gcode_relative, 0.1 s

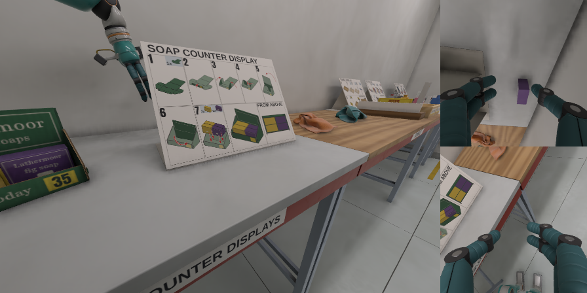R 479 -148 133, 55 33 -77, 11 -94 -33, 42, tips 0 -30 146, 12 29 147, -12 29 147. L 493 534 146, 24 -12 -96, 43 90 0, 55, tips 0 37 145, 12 -36 146, -12 -35 146. Base. Head 32 21. Camera 181 49 157, 80 49 -35, 52 -85 0

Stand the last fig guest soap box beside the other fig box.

T1 G91 G1 X0.0 Y0.0 Z0.0 A0.0 B0.0 C0.0 S41.8
T2 G91 G1 X19.6 Y-2.0 Z-3.3 A0.0 B0.0 C0.0 S56.0
